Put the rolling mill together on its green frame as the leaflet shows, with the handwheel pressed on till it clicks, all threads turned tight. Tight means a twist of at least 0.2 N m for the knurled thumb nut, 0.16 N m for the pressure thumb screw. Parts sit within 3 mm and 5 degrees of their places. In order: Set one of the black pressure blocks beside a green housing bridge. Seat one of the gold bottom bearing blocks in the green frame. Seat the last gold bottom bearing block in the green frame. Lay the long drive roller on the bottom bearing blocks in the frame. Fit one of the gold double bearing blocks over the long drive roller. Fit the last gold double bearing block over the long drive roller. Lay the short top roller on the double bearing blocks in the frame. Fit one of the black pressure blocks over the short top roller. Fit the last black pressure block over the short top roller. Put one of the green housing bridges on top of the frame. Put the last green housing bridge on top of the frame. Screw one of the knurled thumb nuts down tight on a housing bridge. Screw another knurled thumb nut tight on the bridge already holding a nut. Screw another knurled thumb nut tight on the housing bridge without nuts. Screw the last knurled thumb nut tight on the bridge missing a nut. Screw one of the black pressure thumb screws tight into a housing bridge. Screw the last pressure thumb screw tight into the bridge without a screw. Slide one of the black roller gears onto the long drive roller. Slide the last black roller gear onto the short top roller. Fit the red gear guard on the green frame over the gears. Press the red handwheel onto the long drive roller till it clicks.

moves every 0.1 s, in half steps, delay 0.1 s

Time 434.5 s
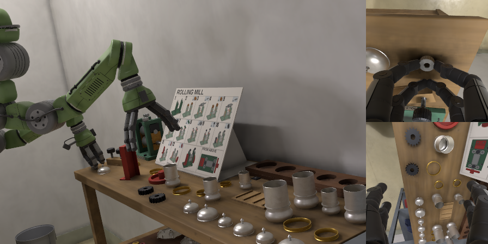C510 R469564581520598495584485552126t518426647i518574647m482574647r482426647e390538601 L397605708526596509450506586017t518516645i518483646m482496645r482505645e307563690

Lt500488495i501517493m500517491r500484491
L497500501501500498500t500496498i500506498m500506497r500494497
Lt500501500i500499500m500500499r500501500
Lt500501500i500499500m500499500
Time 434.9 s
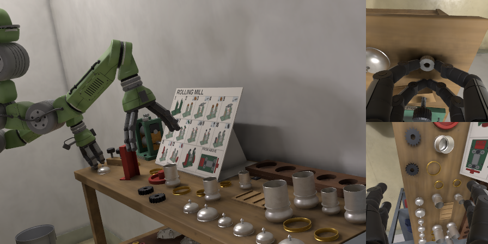C510 R469564581520598495584485552126t518426647i518574647m482574647r482426647e390538601 L397605708526596509450506586018t518517646i518482646m482495646r482506646e307563690

Lt500502500i500499500m500499500r500501500
Lt500502500i500498500m500498500r500502500
L498498499500498500500t500506500i500495500m500493500r500507500
L497484501t500512500i500491500m500483500r500517500
L497470501499496502500t500505500i500498500m500489500r500510500
